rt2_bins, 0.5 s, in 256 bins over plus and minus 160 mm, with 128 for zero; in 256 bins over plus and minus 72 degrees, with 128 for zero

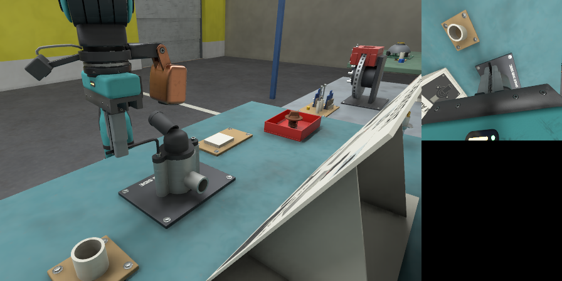R 553 -103 974, 4 -3 -100, -99 -13 -4, 4. Camera 958 -187 1165, -76 49 -42, 55 84 0

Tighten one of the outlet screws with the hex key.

0 109 130 128 128 128 92 255
